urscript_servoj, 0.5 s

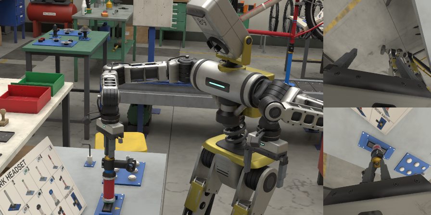R joints 83 38 -87 94 85 -90 -119, 471 -161 950, 0 0 -100, -7 -100 0, 17. L joints 136 94 -124 126 -85 102 -146, 300 380 1031, 0 0 -100, 0 -100 0, 110. Torso joints 437. Base. Camera 1401 1160 1662, -63 -71 -31, -76 65 5
servoj([1.4516, 0.6605, -1.5105, 1.6486, 1.4758, -1.5707, -2.0852]) # right
rq_move(215) # right
servoj([2.3795, 1.6431, -2.1588, 2.2077, -1.4817, 1.7778, -2.5508]) # left
rq_move(0) # left
set_torso([0.437])
set_base([0.000, 0.000, 0.0000])

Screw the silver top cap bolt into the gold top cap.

servoj([1.4725, 0.6649, -1.5369, 1.6528, 1.4920, -1.5506, -2.8950]) # right
rq_move(252) # right
servoj([2.3809, 1.6425, -2.1574, 2.2073, -1.4799, 1.7799, -2.5505]) # left
set_base([0.000, 0.000, -0.0002])
